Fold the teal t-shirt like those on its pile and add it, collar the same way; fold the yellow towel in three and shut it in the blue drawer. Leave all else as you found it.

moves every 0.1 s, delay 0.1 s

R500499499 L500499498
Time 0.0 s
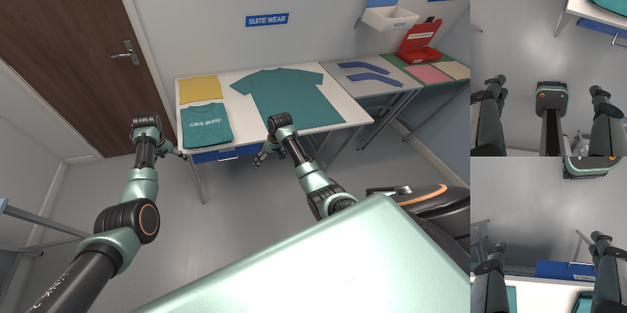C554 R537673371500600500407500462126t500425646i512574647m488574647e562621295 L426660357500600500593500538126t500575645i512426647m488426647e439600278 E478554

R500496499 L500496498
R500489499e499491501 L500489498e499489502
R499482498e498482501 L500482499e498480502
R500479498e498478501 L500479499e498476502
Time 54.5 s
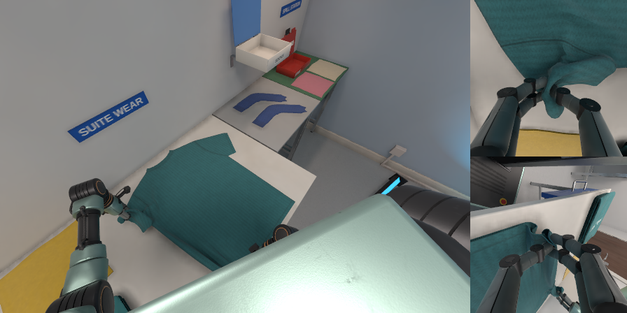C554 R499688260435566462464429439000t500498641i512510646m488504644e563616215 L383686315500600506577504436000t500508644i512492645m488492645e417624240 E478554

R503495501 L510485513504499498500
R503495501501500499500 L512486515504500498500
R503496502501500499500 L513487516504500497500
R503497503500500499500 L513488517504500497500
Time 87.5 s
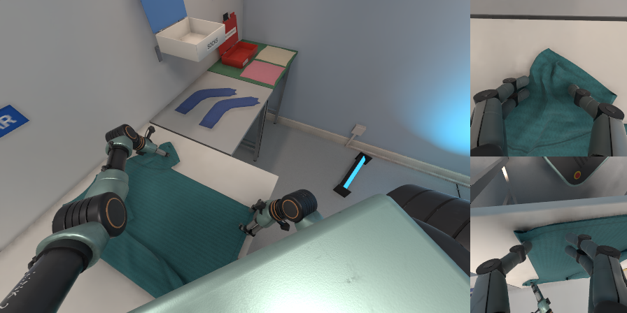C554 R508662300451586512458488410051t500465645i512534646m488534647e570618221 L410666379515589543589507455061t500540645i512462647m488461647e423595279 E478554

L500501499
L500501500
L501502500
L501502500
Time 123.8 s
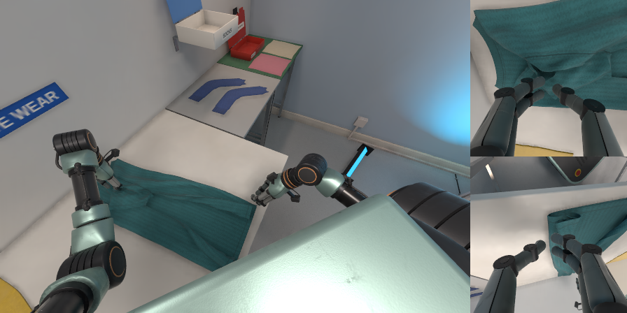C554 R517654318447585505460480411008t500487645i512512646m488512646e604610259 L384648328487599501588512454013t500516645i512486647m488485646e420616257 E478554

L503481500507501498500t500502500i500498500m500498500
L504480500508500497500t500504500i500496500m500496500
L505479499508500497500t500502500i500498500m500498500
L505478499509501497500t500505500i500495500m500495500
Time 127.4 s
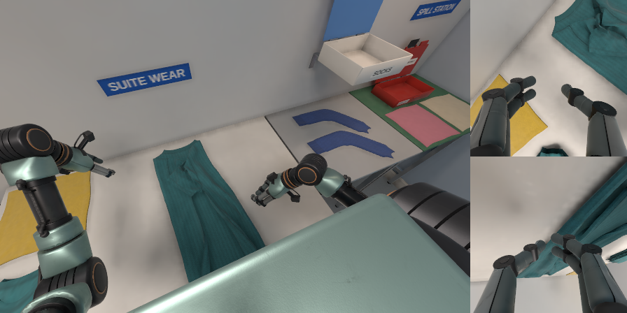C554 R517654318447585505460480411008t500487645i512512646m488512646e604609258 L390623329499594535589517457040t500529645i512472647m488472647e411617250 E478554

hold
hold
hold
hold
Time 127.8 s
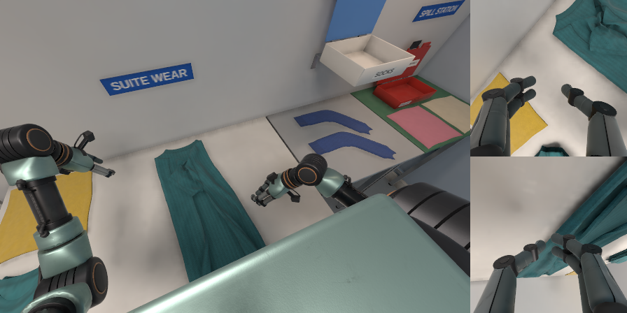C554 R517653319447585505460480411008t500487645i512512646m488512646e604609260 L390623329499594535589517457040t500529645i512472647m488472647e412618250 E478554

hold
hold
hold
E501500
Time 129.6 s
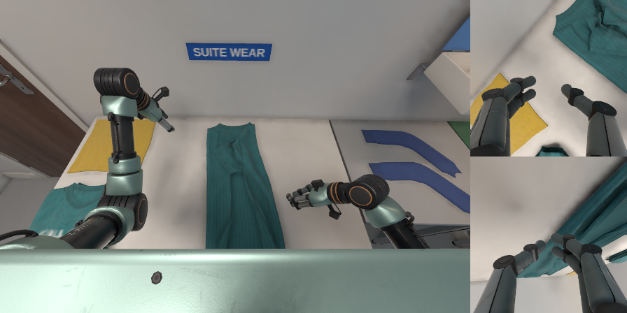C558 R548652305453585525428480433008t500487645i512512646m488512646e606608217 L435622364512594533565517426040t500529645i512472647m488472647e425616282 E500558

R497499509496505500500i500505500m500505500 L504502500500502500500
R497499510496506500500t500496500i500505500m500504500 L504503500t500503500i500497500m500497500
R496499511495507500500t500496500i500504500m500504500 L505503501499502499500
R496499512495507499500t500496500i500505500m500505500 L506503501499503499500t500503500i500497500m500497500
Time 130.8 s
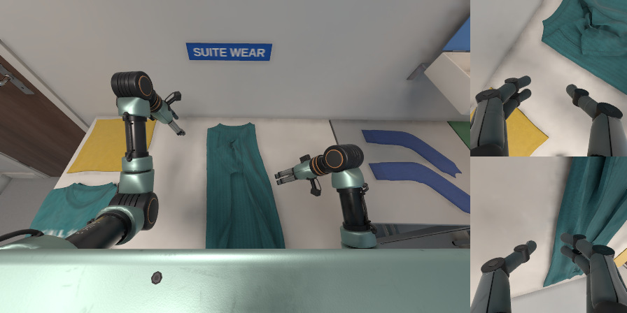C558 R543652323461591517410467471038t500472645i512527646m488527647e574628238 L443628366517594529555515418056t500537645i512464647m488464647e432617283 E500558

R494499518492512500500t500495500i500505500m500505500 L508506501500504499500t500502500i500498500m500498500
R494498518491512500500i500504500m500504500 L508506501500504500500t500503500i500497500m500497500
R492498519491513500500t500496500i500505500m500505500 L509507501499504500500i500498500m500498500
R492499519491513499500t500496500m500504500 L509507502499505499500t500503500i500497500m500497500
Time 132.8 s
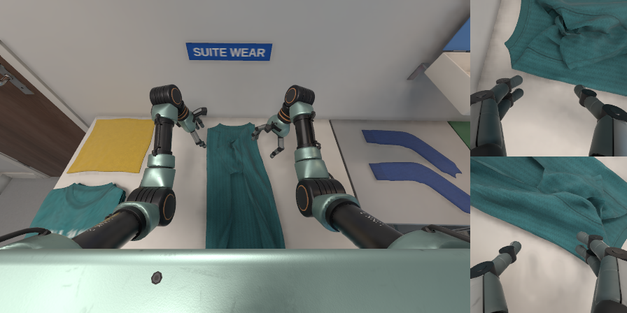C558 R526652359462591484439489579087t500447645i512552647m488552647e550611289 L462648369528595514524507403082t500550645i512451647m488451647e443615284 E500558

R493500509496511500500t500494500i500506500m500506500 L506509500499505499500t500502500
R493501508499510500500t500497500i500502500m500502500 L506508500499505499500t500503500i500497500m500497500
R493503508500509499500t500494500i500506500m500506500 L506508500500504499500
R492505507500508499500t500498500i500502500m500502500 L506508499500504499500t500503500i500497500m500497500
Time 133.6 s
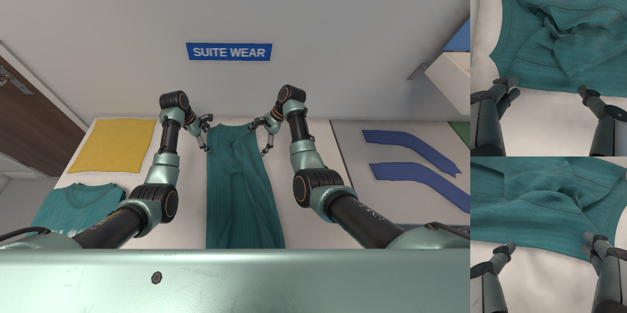C558 R519655367459591489463494593107t500438645i512561647m488561647e548607293 L467656370532594508511505401093t500556645i512446647m488445647e445614286 E500558

R494506504500507500500t500495500i500505500m500505500 L503507499499504500500t500503500m500497500
R495506504500506500500t500497500i500503500m500503500 L503506499499503499500t500503500i500497500m500497500
R495506503500506500500t500495500i500505500m500505500 L503506500500503499500t500503500i500497500m500497500
R495505503500506500500t500497500i500503500m500502500 L503506500500503500500t500503500i500497500m500497500
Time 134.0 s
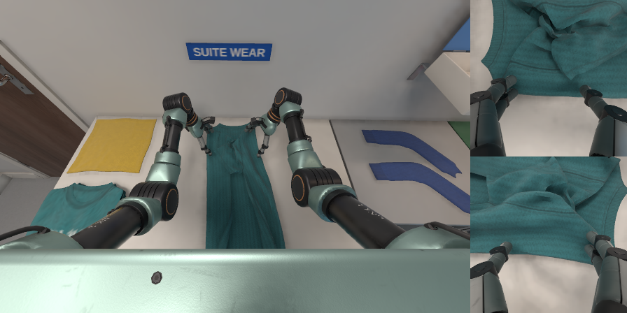C558 R517659370458590493474495596119t500431645i512567647m488568647e546606294 L469660370533594505505504400101t500559646i512442647m488442647e445612287 E500558

R496505502499505500500t500496500i500504500m500504500 L503505499500502500500t500503500i500497500m500497500
R496504502500504500500 L503504499500502499500t500503500i500497500m500497500
R496503501500504500500t500496500i500504500m500505500 L503503499500502499500t500503500m500497500
R497503500500503499500m500503500 L501503499500502500500
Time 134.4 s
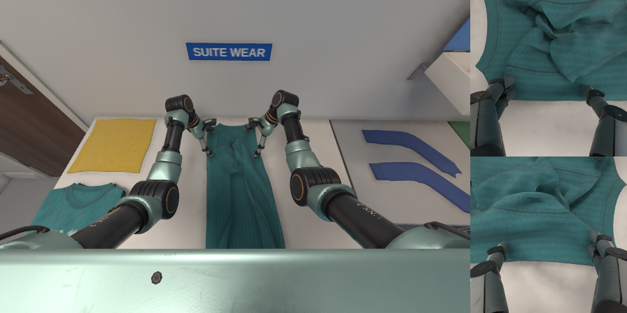C558 R515661371458590495480496598126t500428645i512572647m488572647e546606294 L470662370534594504502503400107t500563646i512439647m488439647e445612288 E500558

R498501500 L501501499
hold
hold
hold
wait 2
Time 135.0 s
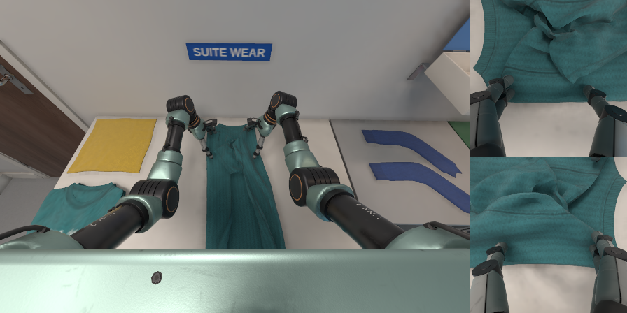C558 R514662371458591496482496598126t500425645i512574647m488574647e545606294 L470663370534594503500503400110t500564645i512438647m488437647e445612288 E500558

R500498498
hold
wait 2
R500500499 L500500499
R500501499
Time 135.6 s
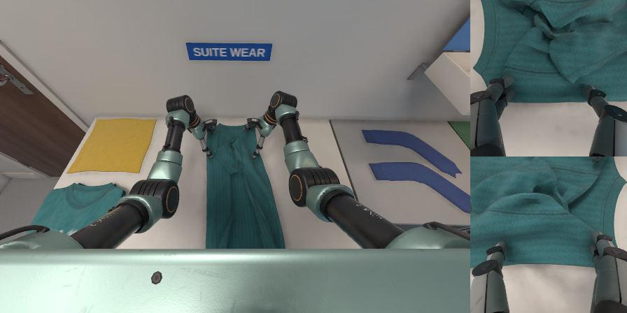C558 R514662371458591496482496598126t500425645i512574647m488574647e545606294 L470663370534594503500503400110t500564645i512438647m488437647e445612288 E500558

R500502499 L500500499501500500500
R501503499 L500501499
R501503498 L500501498
R500502498
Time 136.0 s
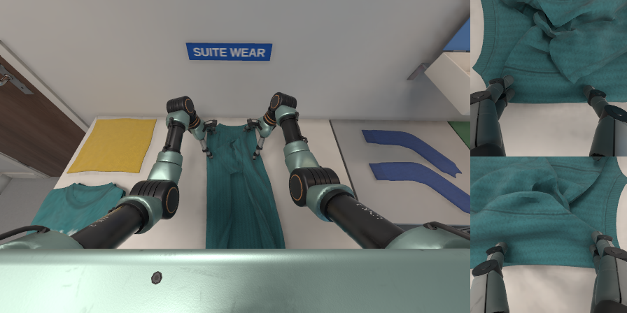C558 R514663371458591496482496598126t500425645i512574647m488574647e545606294 L470664370534594504500504400110t500564645i512438647m488437647e445612288 E500558

L500500499
hold
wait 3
L500500499
L501501499
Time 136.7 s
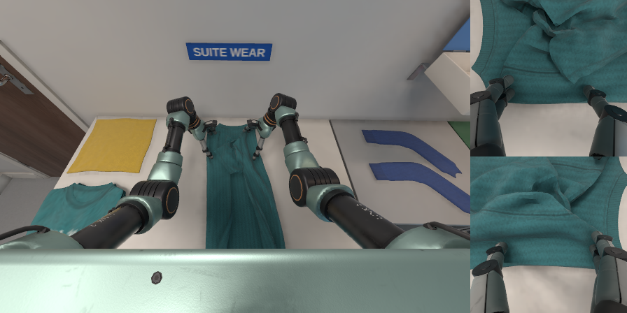C558 R514664371458591496482496598126t500425645i512574647m488574647e545606294 L470664370534594504500504400110t500564645i512438647m488437647e445612288 E500558

R500499499 L501502499
L502502499
L501503499
hold
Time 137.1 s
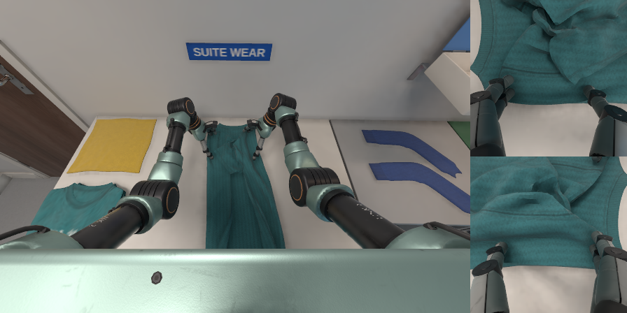C558 R514664371458591496482496598126t500425645i512574647m488574647e545606294 L471665370534594504500504400110t500565645i512438647m488437647e446612288 E500558

Lt500499500
L501502498m500500499
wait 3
Lt500498501
R500500499 L501502499m500500501
hold
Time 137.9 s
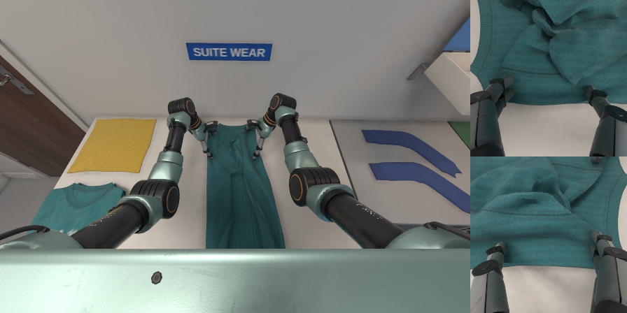C558 R514664371458591496482496598126t500425645i512574647m488574647e545606294 L471665370534594504500504400110t500565645i512438647m488437646e446612289 E500558

R500500499
R502500499
R504500500
R505500500
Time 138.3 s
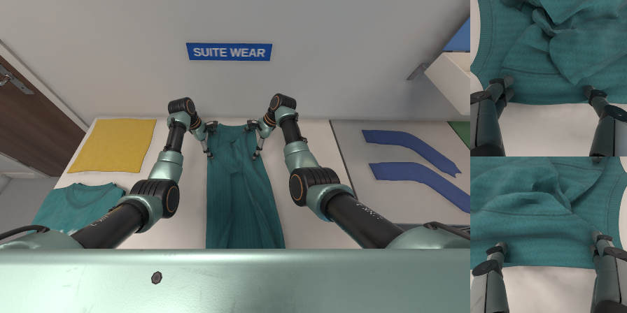C558 R515664371458591496482496598126t500425645i512574647m488574647e545606294 L471665371534594504500504400110t500565645i512438647m488437647e446612289 E500558

R506500500 Lm500501500
R506501499 Lt500497501
R506501499
R506500500
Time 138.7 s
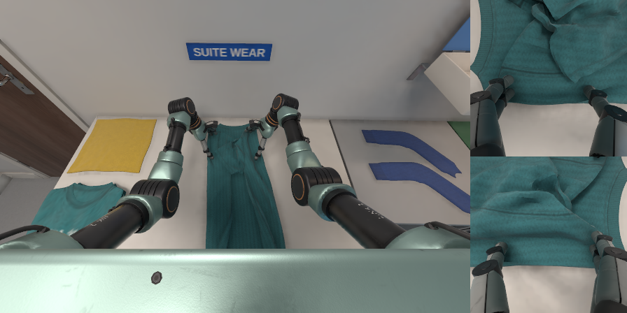C558 R517665372458591496482496598126t500425645i512574647m488574647e547606294 L471665371534594504500504400110t500565645i512438647m488437646e446612289 E500558

R506501500
R506501500
R506501499 Lt500497501
R506502499m500499500
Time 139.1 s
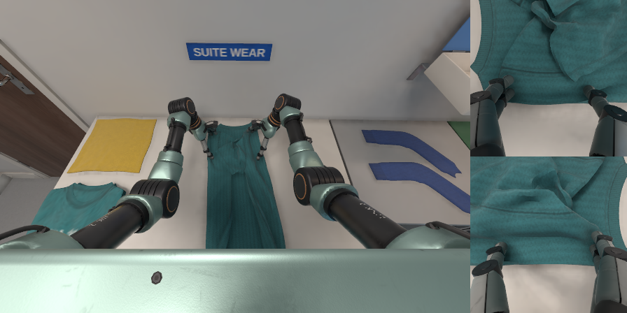C558 R519665372458591496482496598126t500425645i512574647m488574647e549606295 L471665371534594504500504400110t500564645i512438647m488437646e446612289 E500558

R505502499 Lm500501501
R504502500
Rt500500501
hold
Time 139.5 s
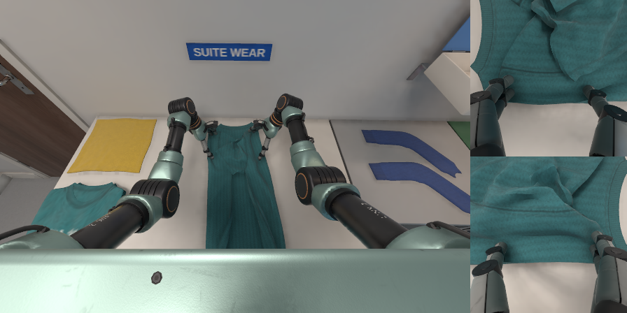C558 R521665372458591496482496598126t500424645i512574647m488574646e549606295 L471665371534594504500504400110t500564646i512438647m488437647e446612289 E500558

Lm500501500
R502502498
R504502498t500501500
R506502499
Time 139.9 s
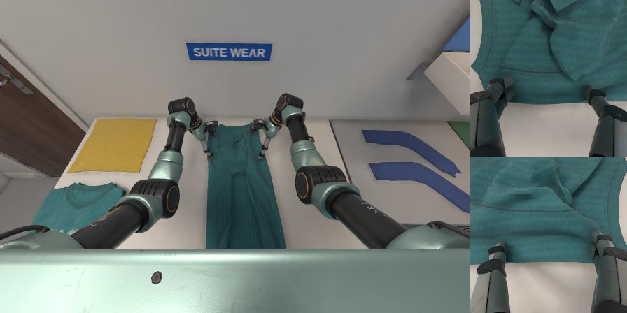C558 R521665372458591496482496598126t500424646i512574647m488574646e549606295 L471665371534594504500504400109t500564646i512438647m488437647e446612289 E500558

R507501499
R508501499
R507501499 Lt500497500
R507501499
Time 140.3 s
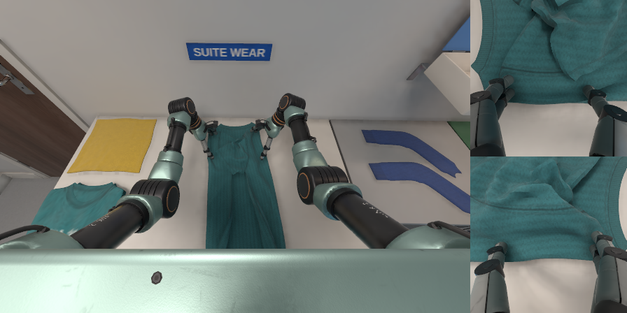C558 R523665372458591496482496598126t500425646i512574647m488574646e551606295 L471665371534594504500504400109t500564646i512438647m488437647e446612289 E500558

R507501499t500501500
R507501499
R507501499 Lt500498501
R506501499
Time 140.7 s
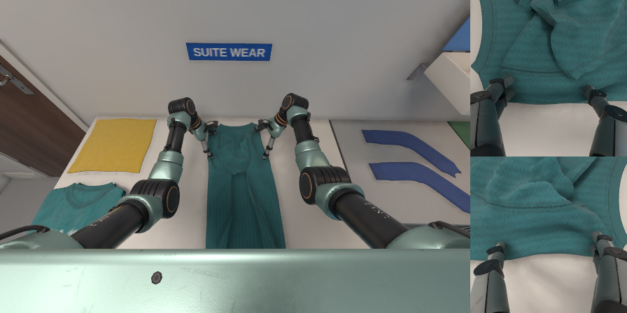C558 R526665372458591496482496598126t500425645i512574647m488574646e553606295 L471665371534594504500504400109t500564645i512438647m488437647e446612289 E500558

R506501499 L500503499
R506501499 L500503499501500500500
R506501500
R506501500
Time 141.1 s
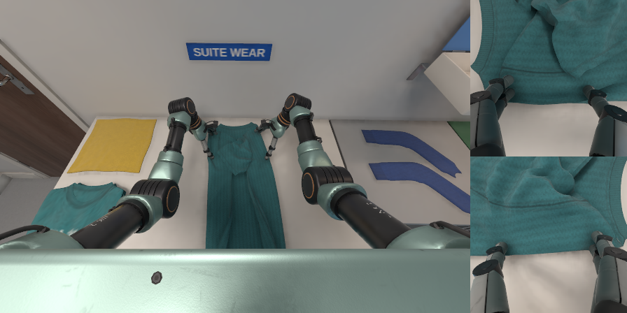C558 R528665372458591496482496598126t500425645i512574647m488574646e554606295 L471665371534594504500504400109t500564645i512438647m488437647e446612289 E500558

R506500500
R506500499
hold
R501500499
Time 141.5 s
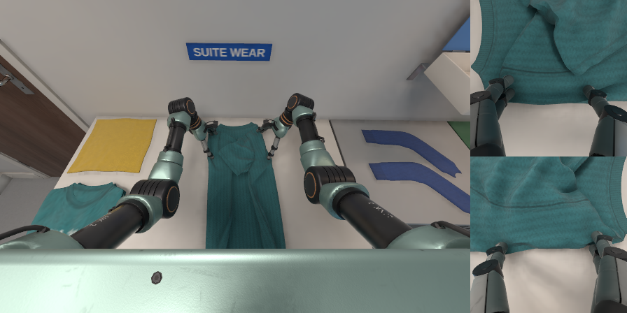C558 R531665372458591496482496598126t500425645i512574647m488574647e555606295 L471665371534594504500504400109t500564645i512438647m488437647e446612289 E500558

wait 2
R500498500 L499501498
R500495500 L499499498
R501492499 L499495499m500500499
R501490498 L498492499t500499500i500499500
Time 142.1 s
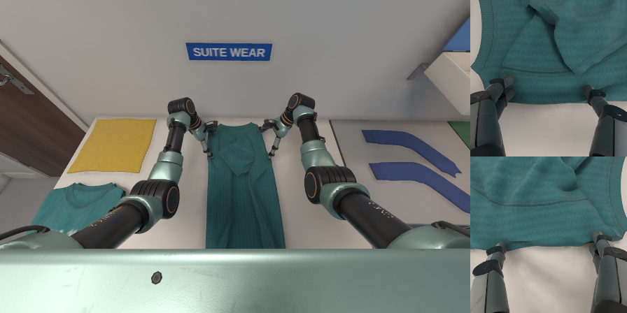C558 R531664372458591496482496598126t500425645i512574647m488574647e555606295 L471665370534594504500504400109t500563646i512438647m488437647e445612288 E500558

R501488498501501501500t500506502i500496502m500495502 L498489498t500495501i500503501m500504501
R501486498502502502500t500510504i500492503m500492503 L498486497502500499500t500489501i500508501m500508502
R502484495503503503500t500504500i500496500m500496500 L497484496504500497500t500486501i500511501m500511502
R503483492504504504500m500498499 L496483494505501495500t500502499i500499499m500502500
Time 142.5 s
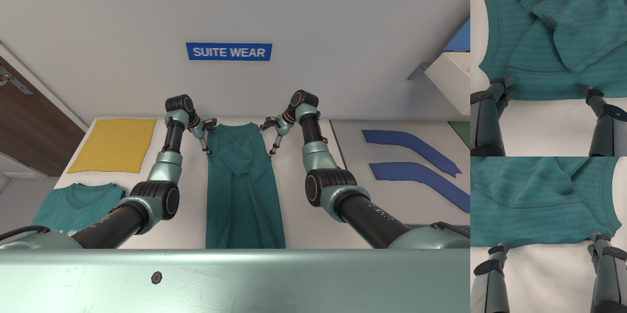C558 R532660372457590498483494598123t500430647i512571648m488570648e556608293 L470661370535594505501506400101t500558647i512440648m488441647e445613287 E500558

R503483489504505504500t500499497i500500498m500500498 L496482491505501495500t500504499i500500499m500501499
R503482487504505504500t500501499i500498499m500498499 L496482489504500495500t500504499i500501499m500501499
R504482486504504504500t500503499i500497499m500497499 L496483489504500495500t500498499i500502499
R504484486504504503500t500504500i500493500m500492500 L496484489504501496500t500495499i500503499m500503499
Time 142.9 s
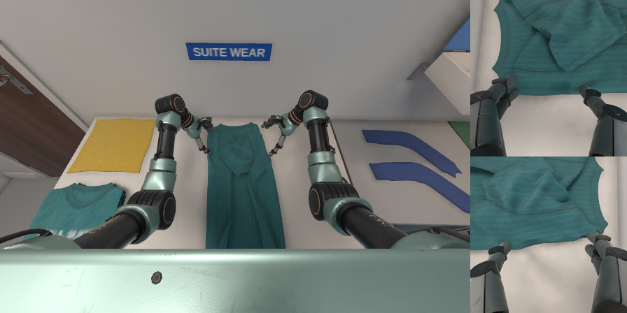C558 R533653368452588507491488599118t500432646i512568647m488567647e559614285 L469653367541590512501513401095t500557646i512444647m488445647e442617282 E500558

R503487488503503503500t500504500i500496500m500496500 L496487490503501497500t500495500i500504500m500504500
R502489490502502502500t500503500i500495500m500495500 L497489492502501497500t500497500i500505500m500504500
R501493494501501501500t500502500i500496500m500497500 L498494496t500498500i500505500m500504500
Rt500502500i500496500m500497500 L499498498t500498500
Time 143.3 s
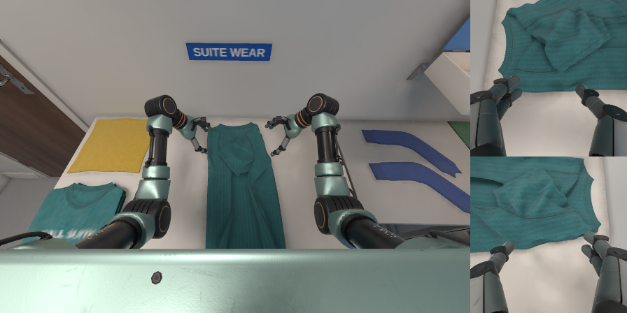C558 R534647364450585513496482598108t500437646i512562647m488561647e562618279 L467647364546587516500518402086t500552646i512449647m488449647e439619278 E500558

Rt500503500 Lt500499500i500501500m500500499
Rt500499500i500499500 Lt500498500i500503500m500503500
Rt500504501i500496501m500495501 Li500501500m500501500
Rt500501500i500499500m500499500 Lt500496500i500504500m500504500 B494500500
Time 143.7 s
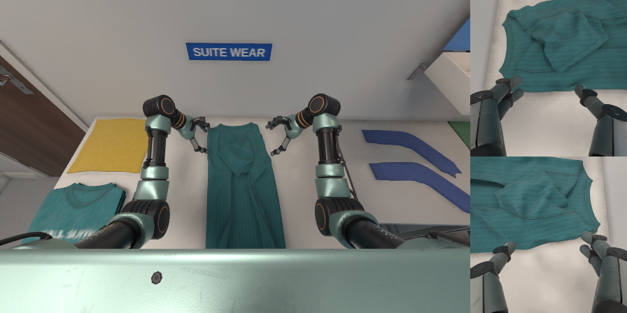C558 R534646363449585513496482598102t500439646i512558647m488559647e563619278 L467647363547587516500518402081t500550646i512452647m488452646e439620278 E500558

Rt500507501i500495501m500495501 Lt500499500i500499500m500499500 B485499499
Rt500501500i500499500m500499500 Li500499500 B474498499
Rt500500499i500502499m500502499 Lt500501500 B464497498
Rt500498499i500503499m500503499 L501497496t500501500 B454496498
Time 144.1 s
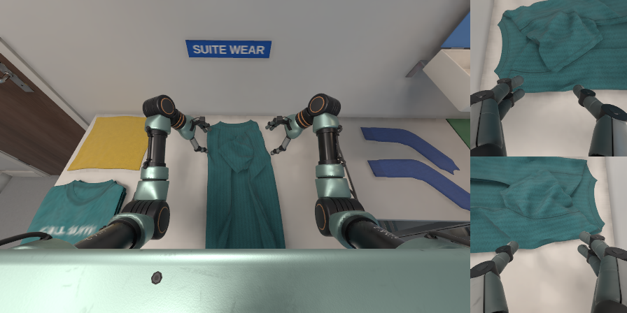C558 R534646362449585513496483598095t500443647i512555647m488555647e563619274 L467647362547587515500517401079t500548646i512453647m488453646e439620274 E500558

B447496498
B441496497
B437495497
B435495497
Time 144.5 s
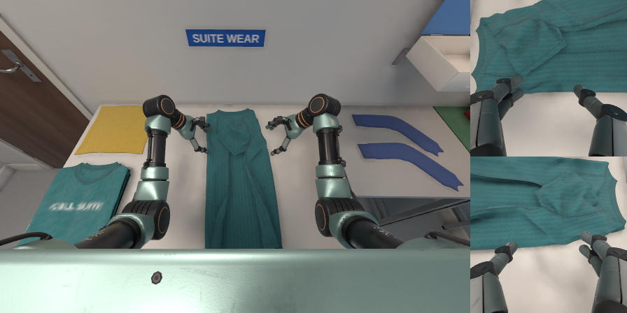C558 R534646362449585513496482598099t500441646i512558647m488558647e563619278 L467647363547587516500517402079t500549646i512452647m488452646e439620277 E500558

B434495497
B433495497
B437495497
B440495497
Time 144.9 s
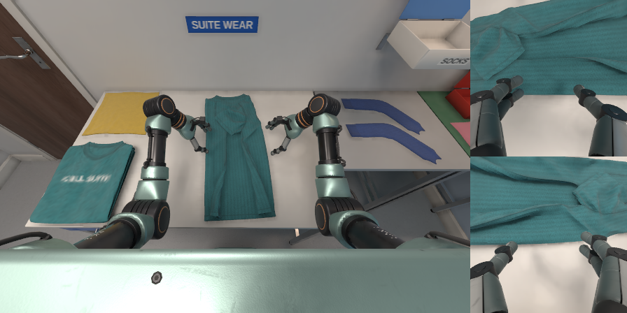C558 R534646363449585514496482598099t500441646i512558647m488558646e563619275 L467647363547587516500518402079t500549646i512452647m488452646e439620275 E500558

B446496497
B454497498
B462497498
B471497499
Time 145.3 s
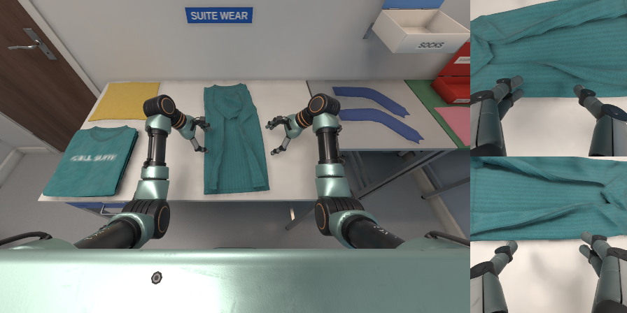C558 R534646364449585514496482598099t500441646i512558647m488558646e562618280 L467647364547587516500518402079t500549646i512452647m488452646e439620279 E500558

B482499499
hold
hold
hold
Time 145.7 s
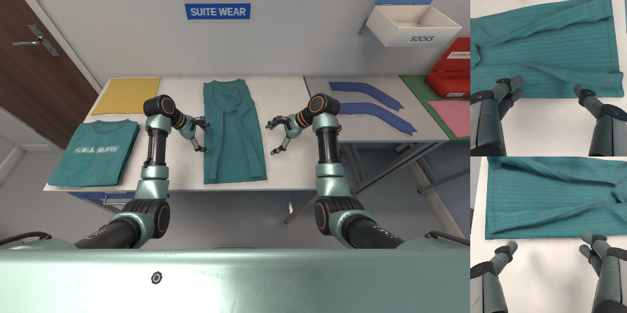C558 R534646364449585514496482598099t500441646i512558647m488558646e562618280 L467647364547587516500518402079t500549646i512452647m488452646e439619280 E500558

hold
hold
hold
hold
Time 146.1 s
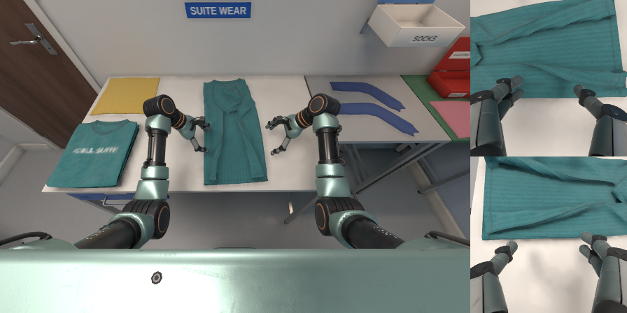C558 R534646363449585513496482598099t500441646i512558647m488558646e563619278 L467647363547587516500518402079t500549646i512452647m488452646e439620278 E500558

hold
hold
hold
R499499497501499500500t500502500i500499500m500499500 L500499496501501500500t500499500i500501500m500501500
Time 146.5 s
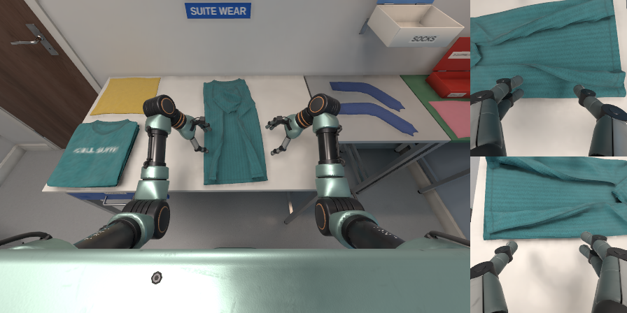C558 R534646363449585513496482598099t500441646i512558647m488558646e563618278 L467647363547587516500517402079t500549646i512452647m488452646e439620278 E500558

R497498494503498500500t500504500i500496500m500497500 L501498494503503500500
R496498493504497501500t500506500i500497500 L502499493504504499500t500496500i500503500m500504500
R496499493504496501500t500503500i500497500m500497500 L502498492504504499500t500497500m500503500
R496500492505495501500i500498500m500498500 L502499491505505499500t500497500i500503500m500503500
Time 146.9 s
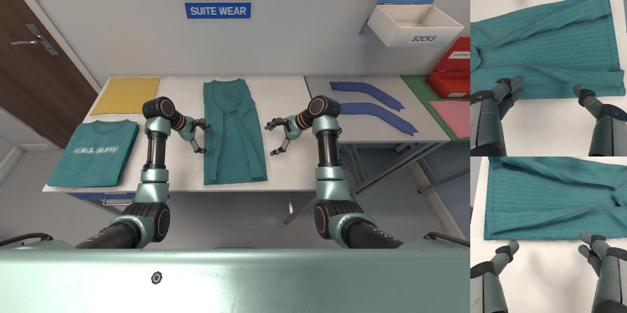C558 R533646361448584515493478597093t500445646i512555646m488555646e562620276 L468647361548586517496522402076t500547646i512454647m488454646e439621275 E500558

R494499492505495501500t500504501i500494501m500494501 L502499491505505499500t500499500
R494499491505495501500t500502500i500496500m500496500 L502499490505506499500t500499500i500502500m500503500
R494499491506494501500t500499500i500498500m500498500 L503499489506507499500t500494500i500506500m500507500
R494499490507493501500t500504500i500496500m500496500 L503499488507507498500t500498500i500502500m500502500
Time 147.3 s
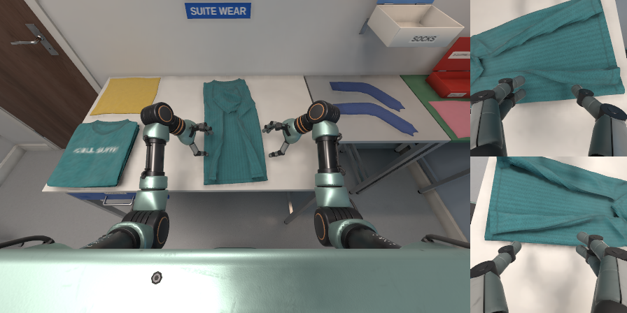C558 R531646358446582517486470594085t500448646i512551647m488551647e562622271 L469647358551584520488529405071t500545646i512456647m488457646e439624270 E500558

R494499490507493501500t500503500i500496500m500496500 L503499488507507498500t500493500i500506500m500505500
R494499490507493501500 L502499489507508499500t500501500i500500501m500499500
R494499490508493501500t500503500i500496500m500496500 L502499489508508499500t500499500i500501500m500501500
R494499490508493502500 L502499488508508498500t500501500m500499500
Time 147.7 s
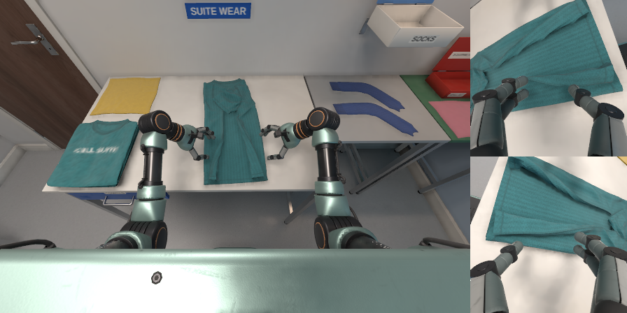C558 R528646354443579520476460589080t500450646i512547647m488547647e561625266 L470647353555581523479540411063t500541646i512460647m488460646e437626264 E500558

R494499490508493502500t500503500i500496500m500496500 L502499488508508498500t500499500m500501500
R495500490508492501500t500503500 L502499488508509498500t500495500i500503500m500503500
R495499490508492501500i500496500m500496500 L502500489508509498500t500498500i500502500m500502500
R495499491508492501500t500503500 L502500490508509498500t500496500i500504500m500503500
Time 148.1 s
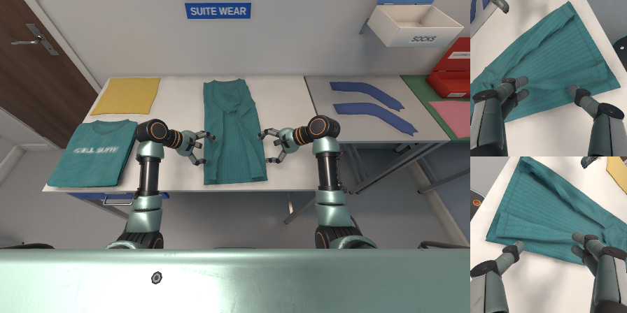C558 R526646351439576523469451581073t500453646i512544647m488544647e562626262 L471646349559577525470549418062t500540646i512460647m488461646e435627259 E500558

R496500491508492502500t500503500i500496500m500496500 L502500489508509499500t500499500i500501500m500501500
R496500491509492502500t500504500 L501499489509509499500i500501500m500501500
R496499491509492502500t500504500i500496500m500496500 L501499490509509498500t500499500
R497499493508492501500t500504500 L501500491508508498500t500496499i500503500m500503500
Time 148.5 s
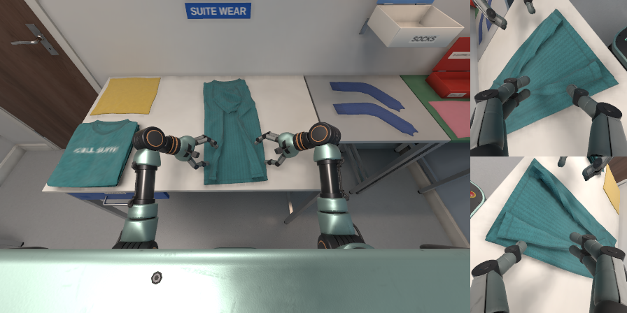C558 R523646347434571525460439568065t500457646i512540647m488540647e563628256 L472646344565572526460561432057t500537646i512463647m488463646e432629253 E500558

R497500493508492501500t500501500i500498500 L500499491508508498500t500498500
R498500493509493501500t500506499i500495499m500495499 L500500491509508499500t500496500i500503500m500503500
R498501493509493501500t500501500i500499500m500499500 L500501492509508499500t500500501
R499503493509493501500t500505500i500497500m500497500 L500503492509507499500t500501500
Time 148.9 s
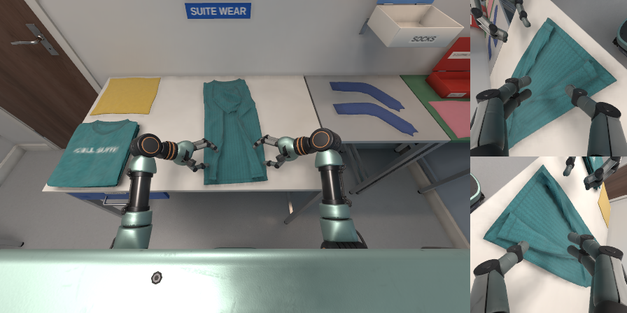C558 R522646345431567526455431557060t500460646i512537647m488537647e564628253 L472647341569567526455569443052t500534645i512465647m488465646e429629249 E500558

R499505495510494501500 L500506493510506500500t500499500
R498508495510494500500t500504500i500497500m500497500 L500508494510506500500t500500499i500501500m500501500
R498509495509494500500 L499509494509506500500t500499500m500501500
R499508496508495500500t500505499i500496500m500497500 L499509494508505500500i500502500m500502500
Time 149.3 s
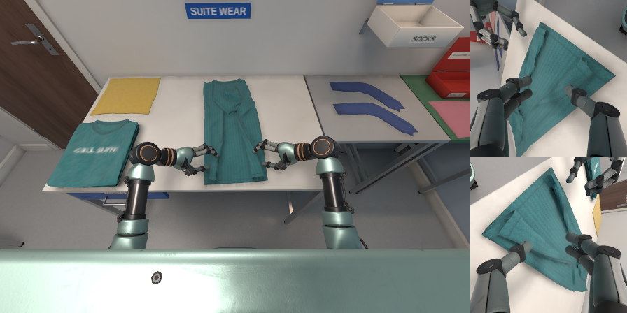C558 R522649343428563528450424541052t500465646i512534647m488534647e565629249 L472649339572563529450576459051t500534646i512466647m488466647e427629244 E500558

R500509496508495500500t500502500i500498500m500498500 L500508495508504500500i500501500m500501500
R500508496507496500500t500505499i500497499m500497499 L500508496507504500500t500496499i500503499m500503499
R500507497506497500500t500501500i500499500m500499500 L500507496506504500500t500498500i500502500m500502500
R500506498505497500500t500499500m500499500 L500505497505503500500t500496499i500504499m500503499
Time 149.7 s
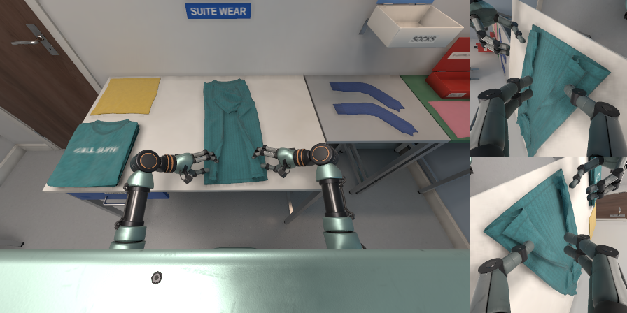C558 R521653341425560530447420529046t500468645i512531646m488532646e566629245 L472653337574560530447580472048t500533645i512468647m488468646e426629240 E500558

R500505498504497500500 L500505498504503500500t500501500i500501500m500500501
Rt500499500 L500503498
hold
R500499499501500500500
